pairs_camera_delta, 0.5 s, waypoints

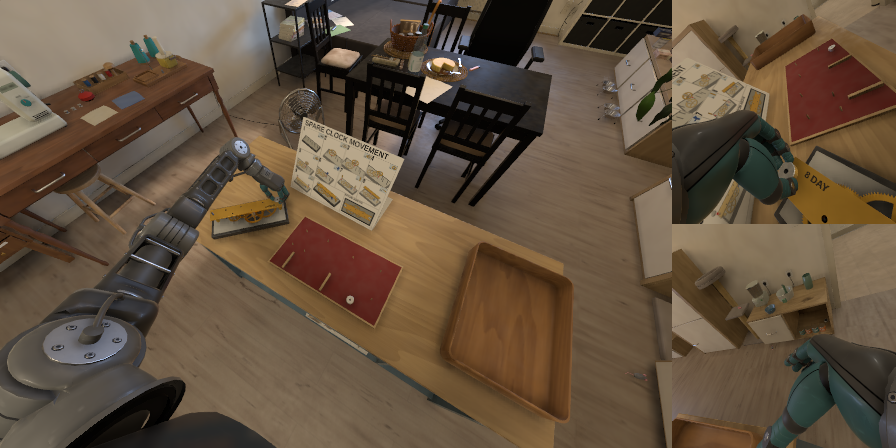R 503 527 257, 26 -37 89, 83 56 -1, 96, tips 15 -12 123, 21 106 124, 4 106 125, -13 107 122. L -229 -98 871, 0 52 85, -97 -21 13, 18, tips 16 -30 124, 24 -62 125, 6 -63 125, -10 -43 56. Base. Head 36 59. Camera 786, 0 -52 -85

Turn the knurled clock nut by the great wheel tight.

R: position x=+0 y=+0 z=+0 | L: position x=+1 y=+0 z=+1 rotation rx=-0.1 ry=-12.0 rz=-18.7 grip=+7 thumb thumb_x=+1 thumb_y=+4 thumb_z=+0 index index_x=+0 index_y=-4 index_z=+0 middle middle_x=+0 middle_y=-4 middle_z=+0 ring ring_x=+0 ring_y=+0 ring_z=+1 | head pan=-0.1 tilt=+0.0
